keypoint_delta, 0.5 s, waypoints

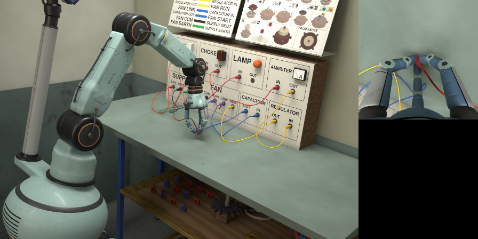R 115 590 1546, 13 97 -20, -55 23 80, 8, tips 0 -13 145, 10 5 146, -10 4 146. Base. Camera 630, 2 34 94, 100 -7 0

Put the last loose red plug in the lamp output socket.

R503488503498501503505498491t500507496i484494491m517495490 B500500500
